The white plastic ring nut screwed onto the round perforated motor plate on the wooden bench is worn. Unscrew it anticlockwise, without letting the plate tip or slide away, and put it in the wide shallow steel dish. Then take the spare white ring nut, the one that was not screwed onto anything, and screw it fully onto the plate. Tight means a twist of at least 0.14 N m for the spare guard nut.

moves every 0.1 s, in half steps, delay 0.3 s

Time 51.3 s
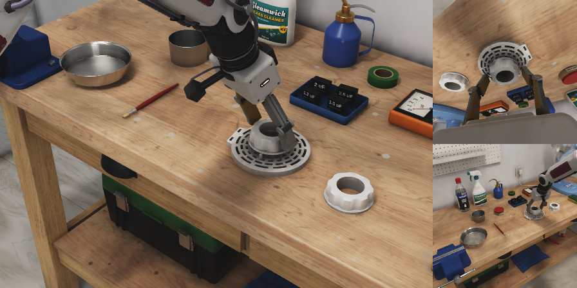C537 R523652474534592521449499586085

R501500503498584499500
R498500504498580499500
R499500502500554500500
hold
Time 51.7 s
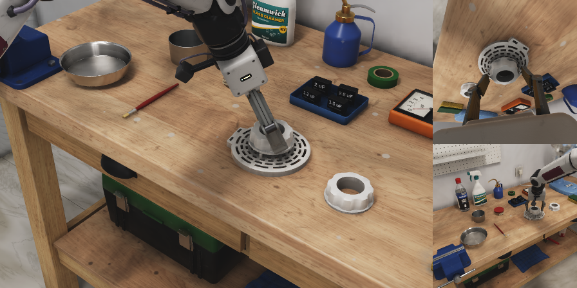C537 R523652475539592506485499599085

hold
hold
R500500500500500500460
R500500500500500500460
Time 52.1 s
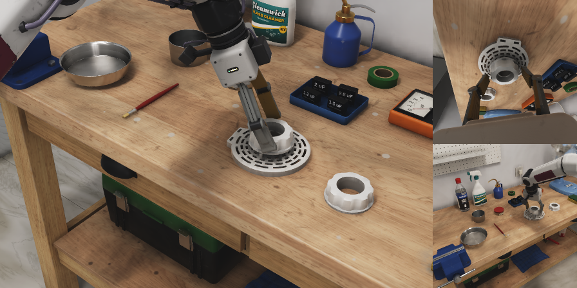C537 R523652475539592494516500599085

R500500500500500500460
hold
R500500500500498500460
R500500500500500500490
R500500500500500500490
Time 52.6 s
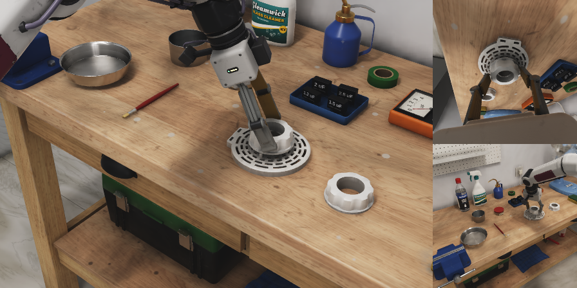C537 R523652475539592494516500599073

R498510499500500500490
R496520498500496500500
R497522496500470500500
R498524495500438500500
R498522495500420500500
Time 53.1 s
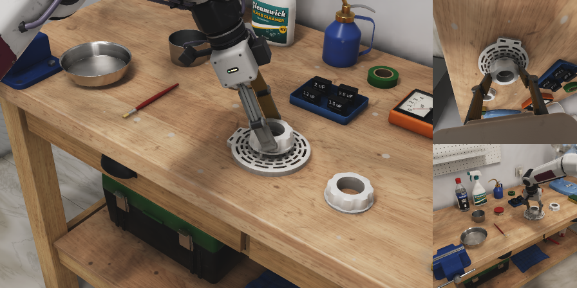C537 R523652475539592494515500599072

R498522495499418502500
R498522495499428502500
R498522495499434502500
R498522495499440502500
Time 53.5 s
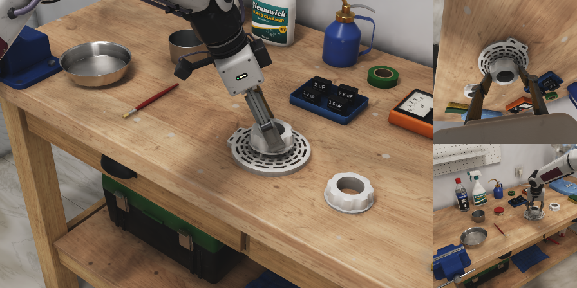C537 R523652475539591511474500597072

R498522495499444502500
R498522495499448502500
R498522495499450502500
R498522495499450502500
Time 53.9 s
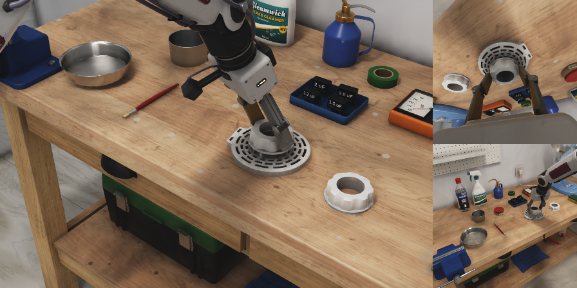C537 R523652474533591524443500582072

R498522495497450501500
R498522495497450501500
R498522495497448501500
R498522495497442501500
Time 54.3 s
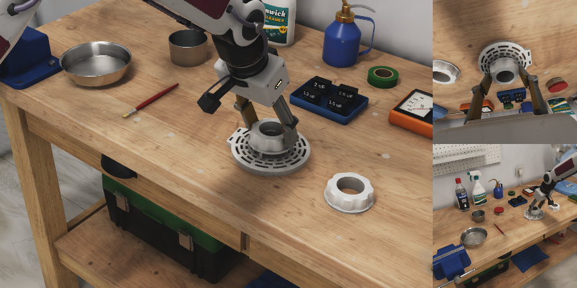C537 R524652474523591534418500557072

R500522496497436501500
R500522496497428501500
R500522496497420501500
R500520496497416501500
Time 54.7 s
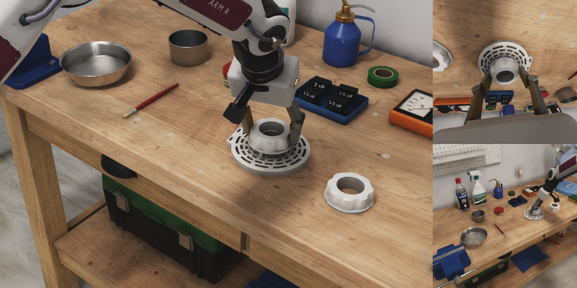C537 R524652474511591540403500526072

R501512498497436501500
R501502498498464499513
R500500500
R500500500498496499500
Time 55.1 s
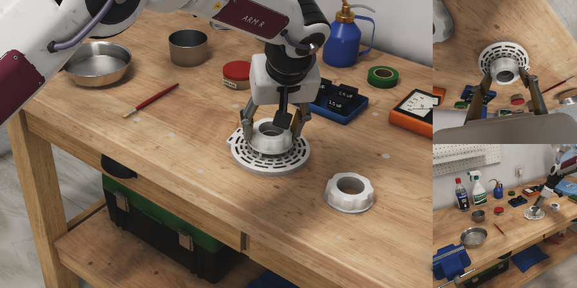C537 R524652474493591540401500483072

hold
hold
hold
R500498500500506500500
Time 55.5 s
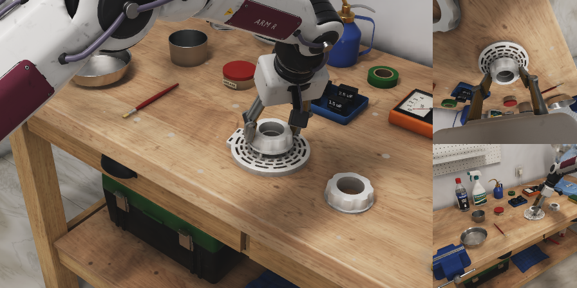C537 R525652474489592539404500473082

R500498500500534500500
R497500501500564500500
R497500501500580500500
R497500501500580500500
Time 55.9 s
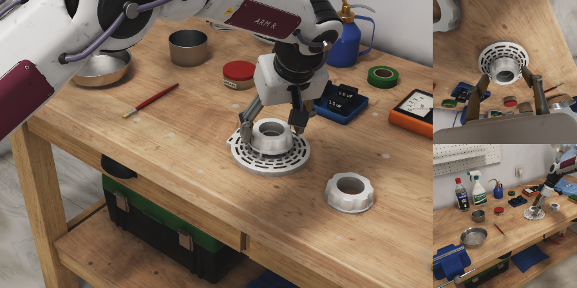C537 R525652474490592539403500475086

R497498501498572499500
R497498501498566499500
R497500501500560500500
R500500500500556500500
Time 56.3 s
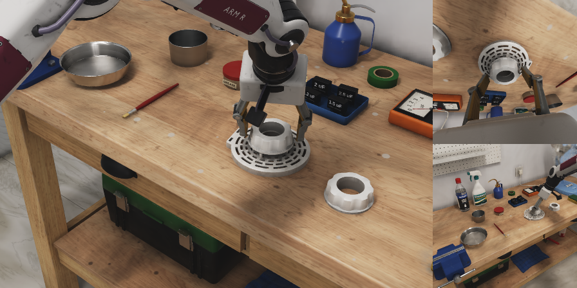C537 R524652474510592539404500527085

R497500501500552500500
R499498502500550500500
R497500501500550500500
R499500502500552500500
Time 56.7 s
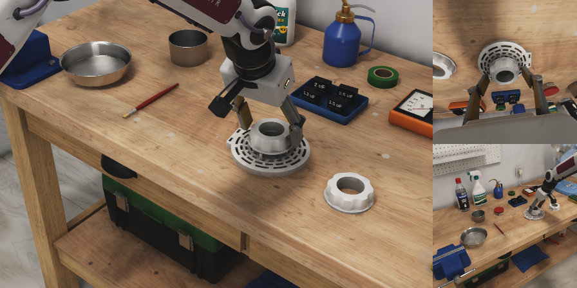C537 R524652474523592533419500558086

R499500502498554499500
R499500502500554500500
R499500502500542500500
R500500500
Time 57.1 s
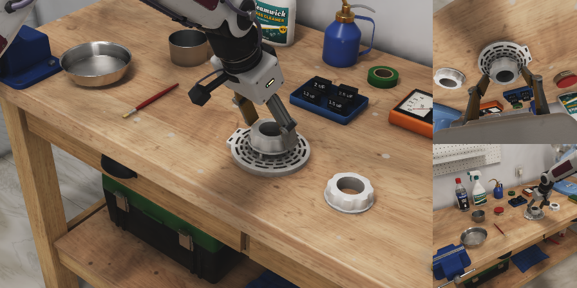C537 R523652474531592525437500578086

hold
hold
hold
R500500500500500500460
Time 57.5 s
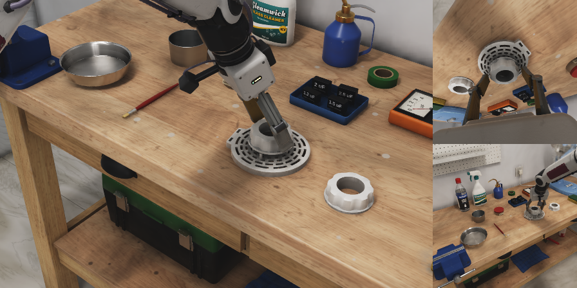C537 R523652474536592518456500590086

R500500500500500500460
R500500500500500500460
hold
R500500500500500500460
R500500500500500500490
R500506500500500500490
R496516498500498500490
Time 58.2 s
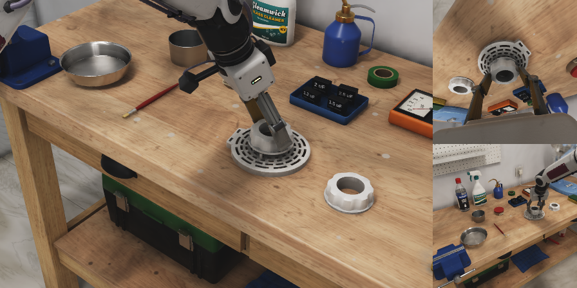C537 R523652474536592518456500590073

R497522496500490500500
R497524496500472500500
R497524496499458502500
R498524495497450501500
R498524495496450503500
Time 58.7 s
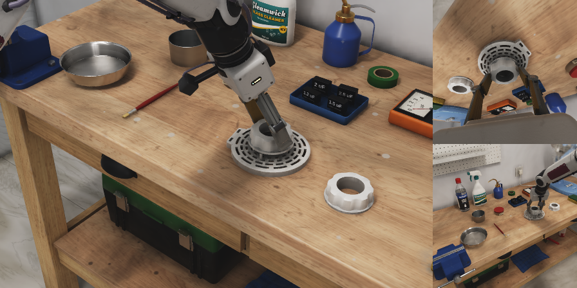C537 R523652474536591519453500589073

R498524495496450503500
R498524495496452503500
R498524495497450501500
R498524495497450501500
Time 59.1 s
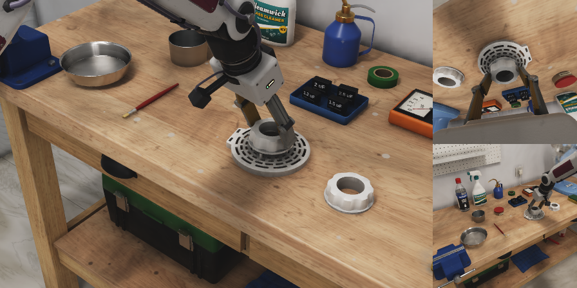C537 R523652474528591531427499568073

R500524496496446500500
R500524496495442502500
R500524496496434500500
R500524496496426500500
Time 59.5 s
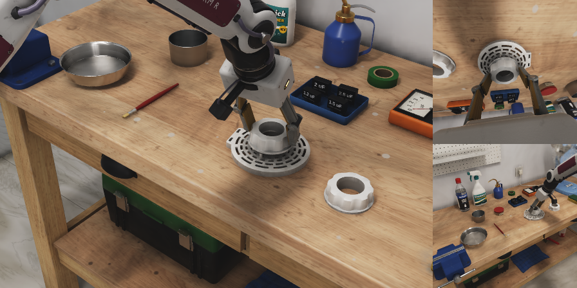C537 R524652474519591537411499546073

R499524497496418500500
R501520498496422498500
R501510498496444498500
R501500498498470499500
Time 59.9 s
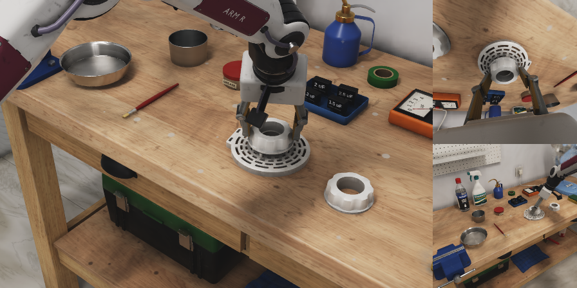C537 R524652474500591541400500501073

R500496500
R500492500
R499486502
R500484500
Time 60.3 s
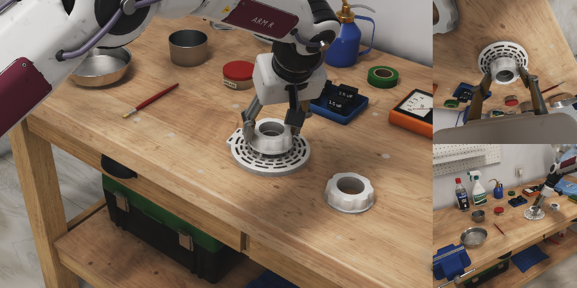C537 R524652474490591539403500476073

R500488500
R500492500
hold
hold
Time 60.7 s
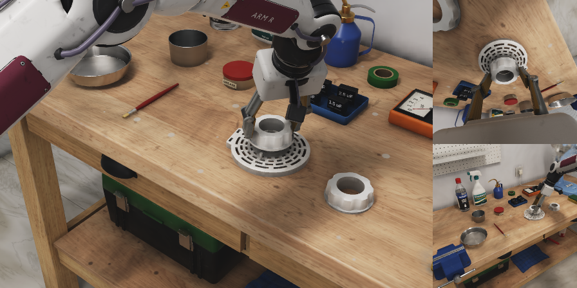C537 R524650474490592539403500476073

hold
R498484504500504500500
R491468509500506500500
R464456528
R437458550498504499500
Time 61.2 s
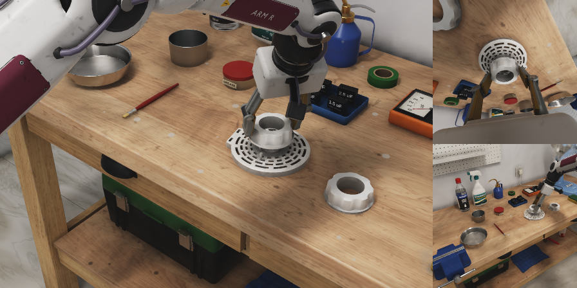C537 R524649474490592539403500476073

R405472574498506499500
R386484588500508500500
R377494597500510500500
R373498600502512501500
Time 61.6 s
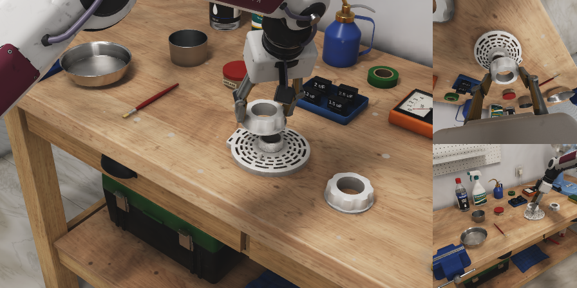C537 R519643478492592539402500479073

R373500600500512500500
R373500600502512501500
R373500600500514500500
R373500600502514501500
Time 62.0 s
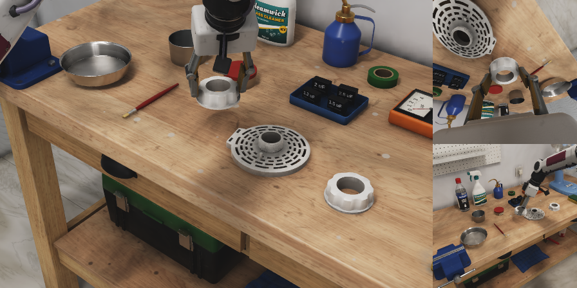C537 R495641497495592539401500486073

R373500600502514501500
R373500600502514501500
R373502600500514500500
R376504599500514500500
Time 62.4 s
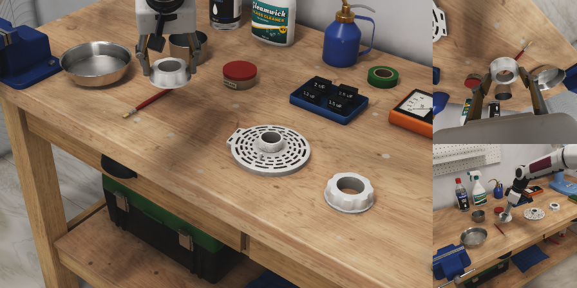C537 R476641512498592539400500493073

R386510588502512501500
R402514576502510501500
R429520555502508501500
R455524537
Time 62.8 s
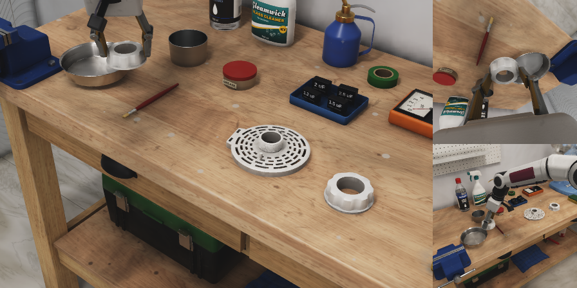C537 R453641530501592539400500502073

R479520518
hold
hold
hold
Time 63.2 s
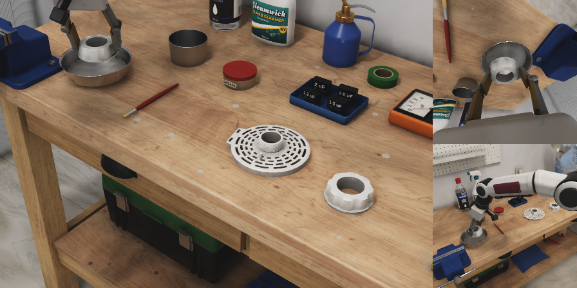C537 R438645541503592539400500508073

hold
hold
R502498501
hold
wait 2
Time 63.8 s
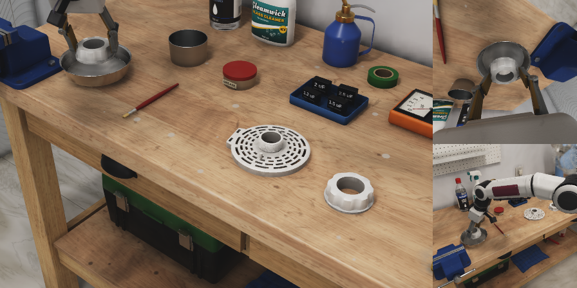C537 R437646542503592540400500508073

R501508498
R501516498
R500528500
R500534500
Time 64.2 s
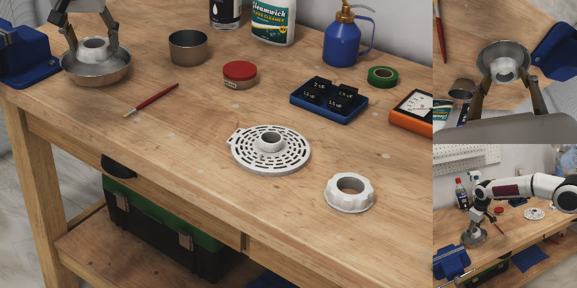C537 R438646542503592540400500508073

R500536500
R500532500
R500524500
R500516500
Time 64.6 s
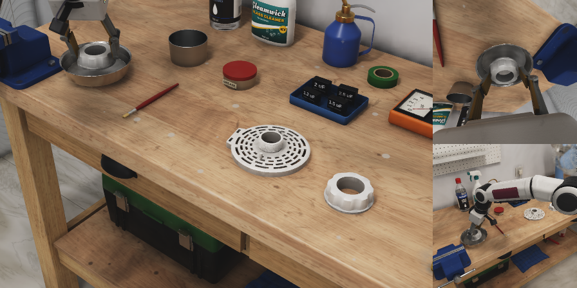C537 R438651542503592540400500508073

R500510500
hold
hold
R500504500500502500514
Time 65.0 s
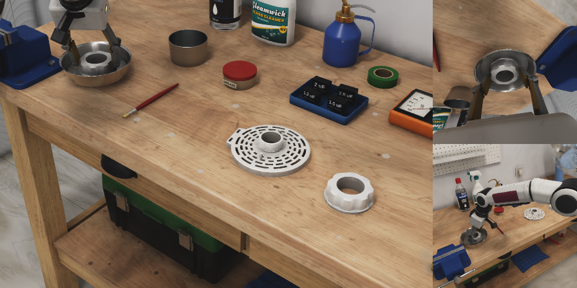C537 R438655542503592540400500508073

hold
hold
R500502500
R500496500
R500484500
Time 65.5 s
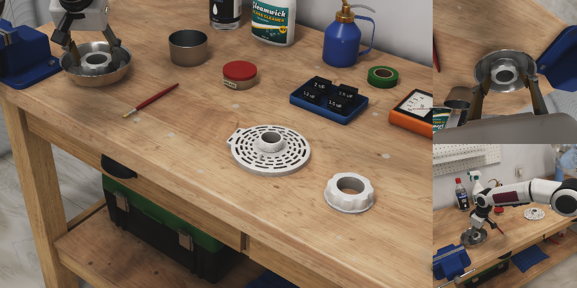C537 R438655542503592540400500508075

R503466499500498500500
R513444489
R529430475500500500517
R560442448500504500500
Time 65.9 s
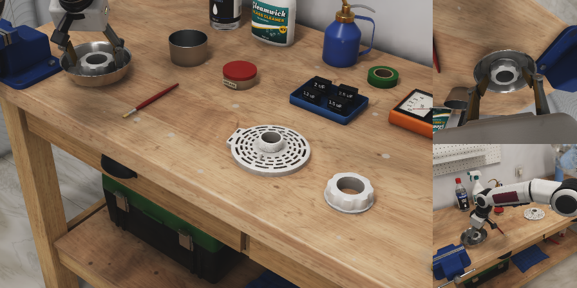C537 R438654542503592540400500508087

R585464428500508500500
R607486408498510499500
R612494402498510499500
R619498398498510499500
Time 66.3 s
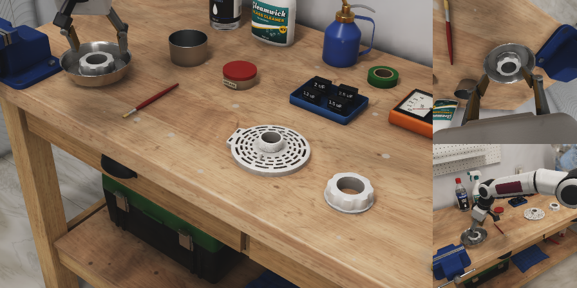C537 R444643536504592540400500509094

R619500398500512500500
R619500398500512500500
R619500398500512500500
R619500398498512499500
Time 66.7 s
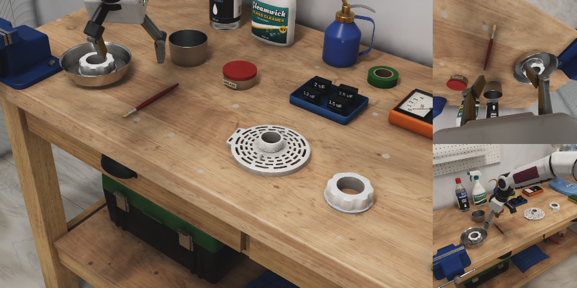C537 R465642519506592540401500515104

R619502398498514499500
R619500398498514499500
R617502397498514499500
R619500398498514499500
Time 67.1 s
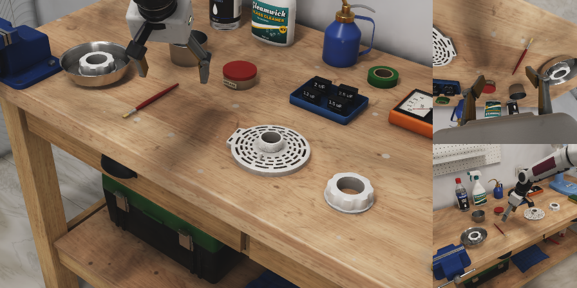C537 R483642503509591540402500521104

R618500400498514499500
R619500398498516499500
R617500397500516500500
R617500397500516500500
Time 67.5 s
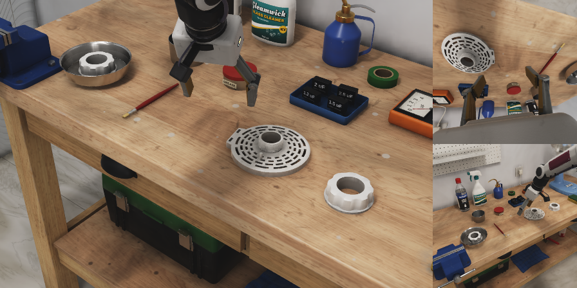C537 R504642485512591539404500529104

R619500398500514500500
R618502400498514499500
R618504400498516499500
R602520412498514499500
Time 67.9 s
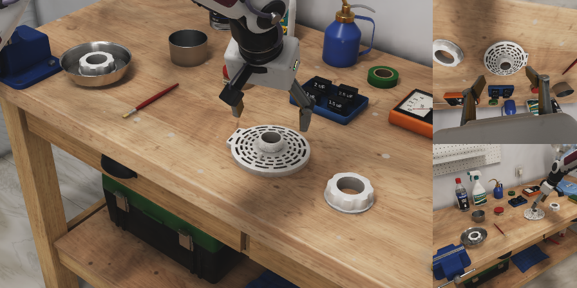C537 R528642465516591537408500539104

R582540428498512499500
R552552455
R528550477
R509534491
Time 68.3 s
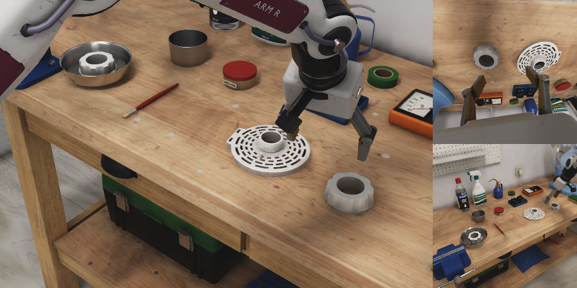C537 R546643449518592536411500546104

R503516499
hold
hold
hold
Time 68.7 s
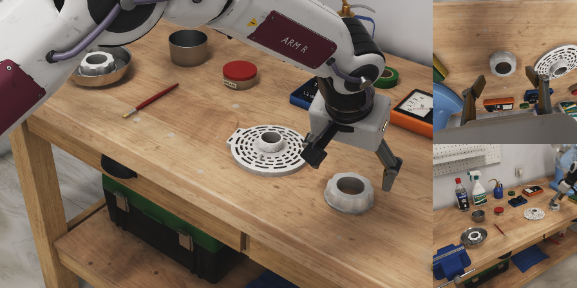C537 R553652443519592534413500549104

hold
hold
R497500501
hold
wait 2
